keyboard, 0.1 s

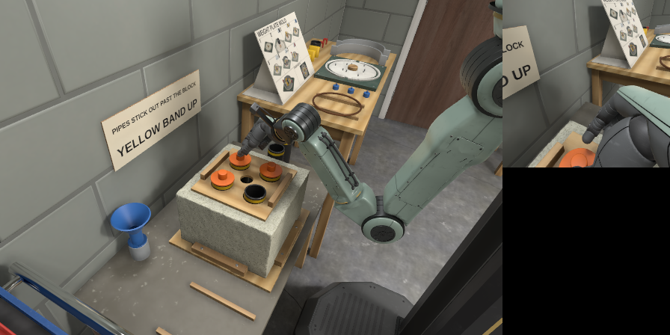R 10 531 765, -59 80 10, 21 3 98, 21, tips 20 28 149, 20 84 150, 8 52 88, -13 48 79. Base. Camera 800, 3 62 78, 100 -6 0

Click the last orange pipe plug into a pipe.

> d3 r10 w11 q1
